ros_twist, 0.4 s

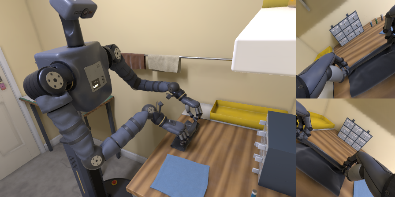R 506 50 187, 27 9 -96, 96 -6 26, 0, tips 16 45 122, 22 58 126, 5 56 124, -13 52 122, -28 55 110. L 548 245 188, 22 -18 -96, -93 27 -27, 0, tips 16 -48 121, 22 -60 125, 5 -57 124, -12 -54 122, -27 -56 109. Base. Camera 608 -653 768, -32 84 -44, 95 31 -8

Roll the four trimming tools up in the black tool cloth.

right_twist: {linear: {x: -0.045, y: 0.010, z: -0.016}, angular: {x: 0.01, y: -0.09, z: -0.01}}
right_gripper: {position: 0.000}
right_thumb: {thumb_x: 0.000, thumb_y: 0.000, thumb_z: 0.000}
right_index: {index_x: 0.000, index_y: 0.000, index_z: 0.000}
right_middle: {middle_x: 0.000, middle_y: 0.000, middle_z: 0.000}
right_ring: {ring_x: 0.000, ring_y: 0.000, ring_z: 0.000}
right_little: {little_x: 0.000, little_y: 0.000, little_z: 0.000}
left_twist: {linear: {x: -0.044, y: 0.011, z: -0.015}, angular: {x: -0.03, y: -0.10, z: 0.01}}
left_gripper: {position: 0.000}
left_thumb: {thumb_x: 0.000, thumb_y: 0.000, thumb_z: 0.000}
left_index: {index_x: 0.000, index_y: 0.000, index_z: 0.000}
left_middle: {middle_x: 0.000, middle_y: 0.000, middle_z: 0.000}
left_ring: {ring_x: 0.000, ring_y: 0.000, ring_z: 0.000}
left_little: {little_x: 0.000, little_y: 0.000, little_z: 0.000}
cmd_vel: {linear: {x: 0.000, y: 0.000}, angular: {z: 0.000}}
